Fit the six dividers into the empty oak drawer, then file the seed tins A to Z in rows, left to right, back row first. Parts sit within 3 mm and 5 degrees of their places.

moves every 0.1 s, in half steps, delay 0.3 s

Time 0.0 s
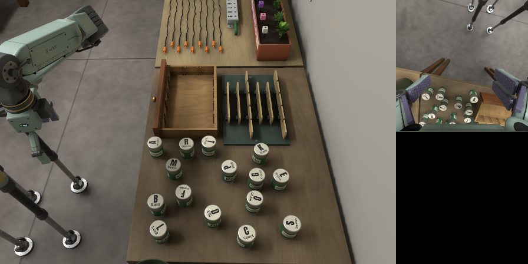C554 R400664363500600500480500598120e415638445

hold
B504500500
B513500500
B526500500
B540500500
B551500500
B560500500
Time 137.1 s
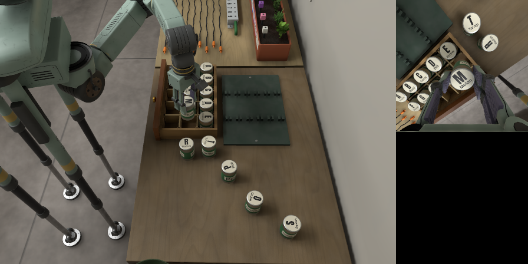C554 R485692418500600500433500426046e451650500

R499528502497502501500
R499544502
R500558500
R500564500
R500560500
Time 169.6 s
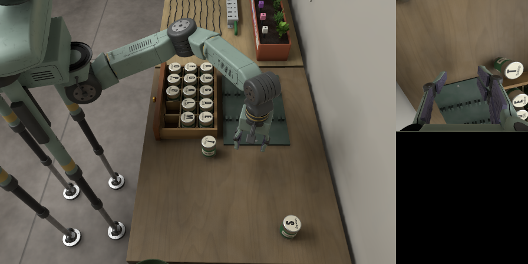C554 R536703382499600500407499537065e484660457

R541500462500544496500
R521500485499520497500
R510500499499508497500
hold
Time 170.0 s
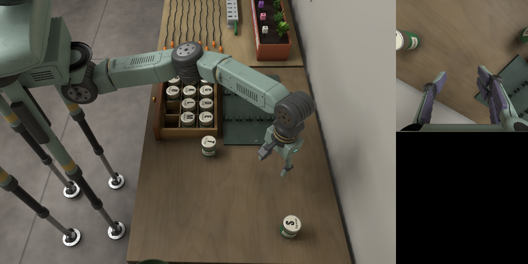C554 R551703368499600500440499580065e489661430

hold
hold
hold
B500497500
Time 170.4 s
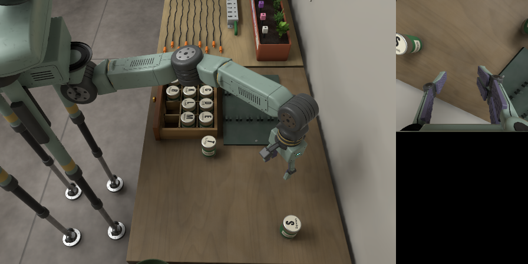C554 R553703366500600500448500586065e489661426

B499491500
B499483500
B498475500
B498468500
B498464500
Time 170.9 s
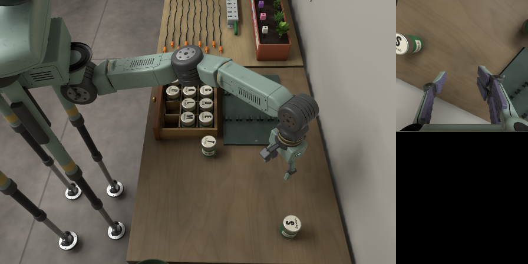C554 R553703365500600500448500585065e489661425

B498461500
B497460500
B497460500
B497462500
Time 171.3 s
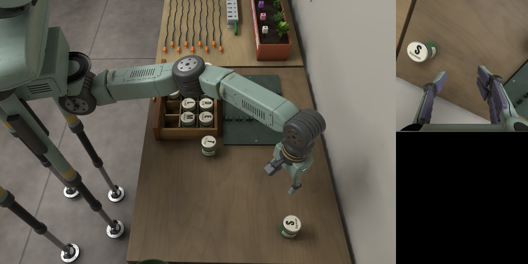C554 R555703352500600500448500585065e490661413

B498466500
B498471500
B499478500
B499486500
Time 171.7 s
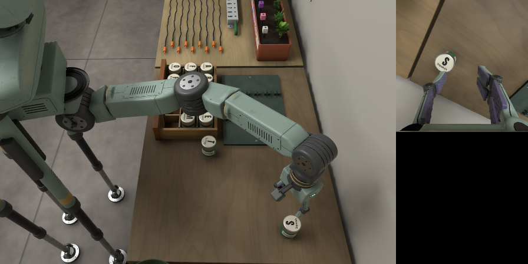C554 R557703336500600500448500585065e493661396

hold
hold
hold
hold
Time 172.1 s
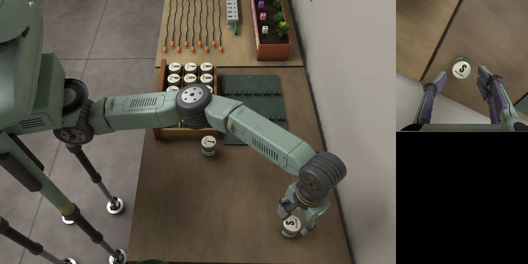C554 R559703326500600500448500585065e494661387

hold
hold
hold
R500502500
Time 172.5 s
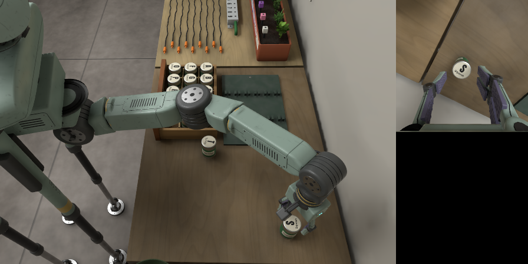C554 R559703326500600500448500585065e494661387

R500506500
R500512500500498500500
R500514500
R500512500
R500508500
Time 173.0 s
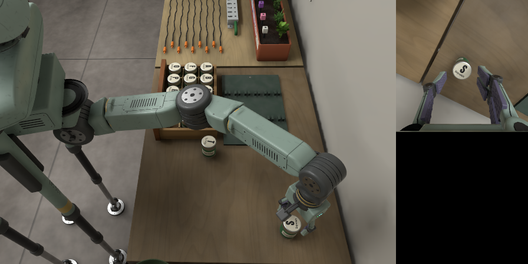C554 R559704326500600500448500585065e494661387

hold
hold
hold
R500502500
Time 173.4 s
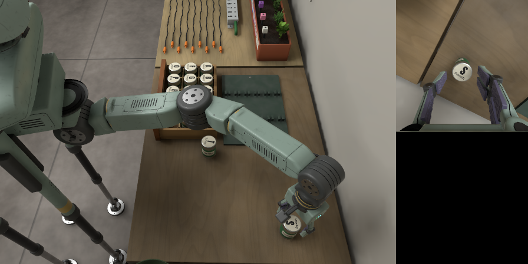C554 R559706326500600500447500585066e494662387

R502508501
R502518501499502502500
R500528500
R500532500
R500530500500500500478
R500522500
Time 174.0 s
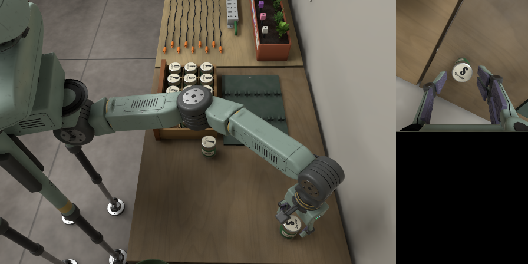C554 R559708326500600500448500585065e495663387

R500512500
R500504500
hold
hold
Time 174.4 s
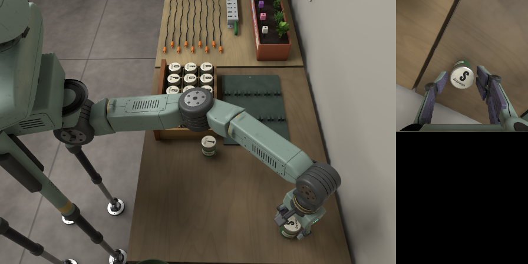C554 R559714326499600500448500585058e495666388

R500490500
R500472500500500500496
R499434502500498500500
R497404505500496500500
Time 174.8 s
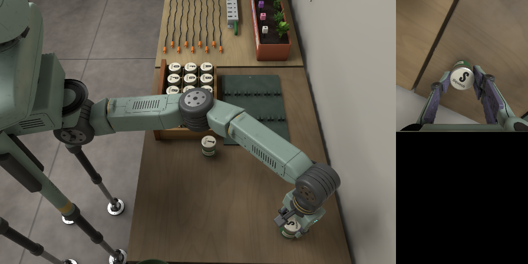C554 R559714326499600500448500585047e495666389

R484396519500484500500
R468416539502468501500
R445450569502442501500
R423478594500422500500
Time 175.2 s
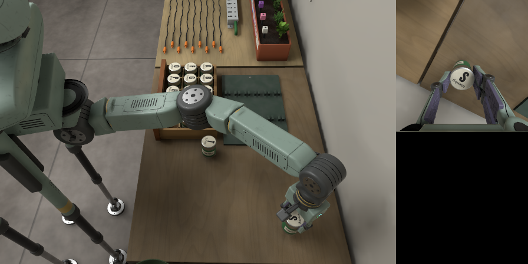C554 R559702327499600500447500585046e494660387

R412496608499410502500
R407498612501404503500
R407500612500404504500
R407502612500404504500
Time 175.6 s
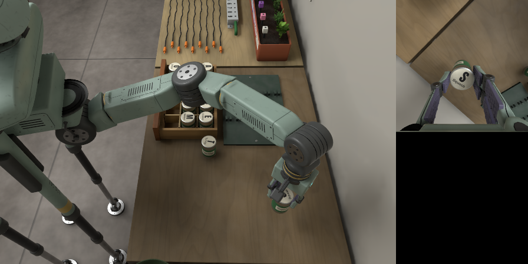C554 R548690339501600500420501560046e491654405

R406502614501402503500
R405500616501402503500
R405500616499402502500
R404500618499402502500
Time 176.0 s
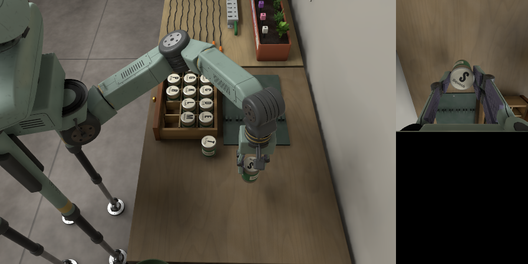C554 R529690362501600500400501495046e479651435

R403500617501402503500e370486590
R405500613500404504500e362488576
R407502612498404503500e351488562
R406500614499402502500e338486550
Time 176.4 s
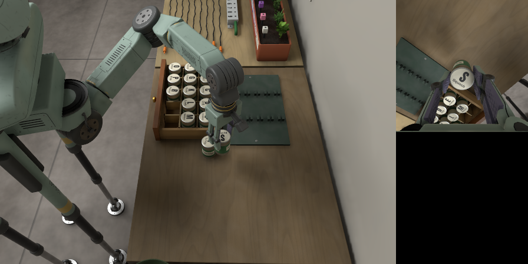C554 R510690386501600500427501432046e457647458

R406500614502402501500e335490534
R408500611501406503500e336494517
R415500603499412502500
R428502585499426502500
